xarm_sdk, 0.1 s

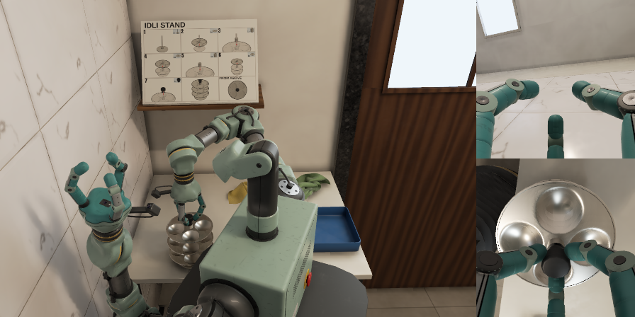R 353 -235 171, 0 0 -100, 16 -99 0, 23, tips 0 -19 145, 17 9 145, -17 11 146. L 262 162 610, -26 13 96, 4 -99 15, 40, tips 0 28 146, 24 -14 147, -24 -14 146. Base. Camera -175 584 959, 34 -79 -51, -92 -39 -2
right.set_servo_cartesian([353.5, -235.0, 171.1, 179.8, -0.1, 9.0])
right.set_gripper_position(136)
right.move_thumb(0.0, -18.8, 145.2)
right.move_index(17.3, 8.9, 145.3)
right.move_middle(-16.7, 10.7, 145.8)
left.set_servo_cartesian([261.9, 161.8, 609.8, 8.9, 14.5, -175.5])
left.set_gripper_position(238)
left.move_thumb(0.0, 27.9, 146.3)
left.move_index(24.2, -14.0, 146.5)
left.move_middle(-24.2, -13.9, 146.4)
base.move(0.0, 0.0, 0.0)

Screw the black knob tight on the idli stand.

right.set_servo_cartesian([353.1, -234.4, 169.7, 179.9, 0.0, -27.0])
right.set_gripper_position(49)
right.move_thumb(0.0, 1.7, 134.4)
right.move_index(-9.9, -5.0, 127.3)
right.move_middle(11.7, -7.6, 125.9)
left.set_servo_cartesian([261.7, 162.1, 609.8, 8.9, 14.5, -175.5])
left.set_gripper_position(241)
left.move_thumb(0.0, 28.2, 147.1)
left.move_index(23.7, -13.9, 146.5)
left.move_middle(-24.4, -14.1, 146.5)
